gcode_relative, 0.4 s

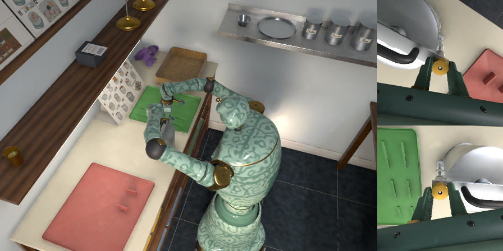R 542 -69 201, -1 1 -100, -44 90 1, 26. L 516 97 199, 0 1 -100, -43 90 1, 26. Base. Camera -116 998 1556, 29 -59 -75, -88 -47 4

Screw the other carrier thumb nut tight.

T1 G91 G1 X-0.4 Y-0.2 Z-0.7 A-0.5 B0.1 C-47.5 S0.0
T2 G91 G1 X-0.6 Y-0.9 Z-1.1 A0.0 B0.5 C-43.4 S0.0
